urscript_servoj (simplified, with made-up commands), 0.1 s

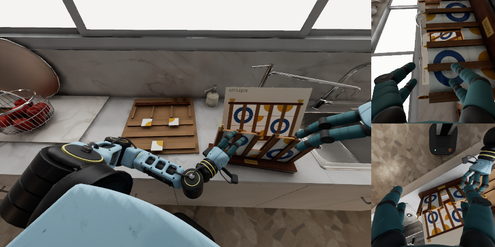R joints -37 135 68 110 -51 94 150, 380 -159 1306, 0 0 -100, 0 100 0, 112, tips 19 -66 131, 19 66 131, -19 66 131, -19 -66 131. L joints 26 38 -79 132 -51 -69 78, 438 21 1119, 96 -28 -5, -3 7 -100, 66, tips 18 41 131, 19 -41 131, -19 -41 131, -19 41 131. Torso joints 834. Base. Head 32 49. Camera 120 41 1532, 56 35 -75, 52 -85 0
right: servoj([-0.6506, 2.3641, 1.1890, 1.9266, -0.8823, 1.6472, 2.6192])
right: rq_move(0)
right: set_thumb([0.019, -0.066, 0.131])
right: set_index([0.019, 0.066, 0.131])
right: set_middle([-0.019, 0.066, 0.131])
right: set_ring([-0.019, -0.066, 0.131])
left: servoj([0.4503, 0.6655, -1.3706, 2.2954, -0.8984, -1.1956, 1.3593])
left: rq_move(105)
left: set_thumb([0.018, 0.041, 0.131])
left: set_index([0.019, -0.041, 0.131])
left: set_middle([-0.019, -0.041, 0.131])
left: set_ring([-0.019, 0.041, 0.131])
set_torso([0.834])
set_base([0.000, 0.000, 0.0000])
set_head([0.5501, 0.8492])

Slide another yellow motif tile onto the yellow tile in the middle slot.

left: servoj([0.4275, 0.6866, -1.3736, 2.3159, -0.9043, -1.2162, 1.3667])
left: rq_move(104)
set_base([0.000, 0.000, -0.0001])
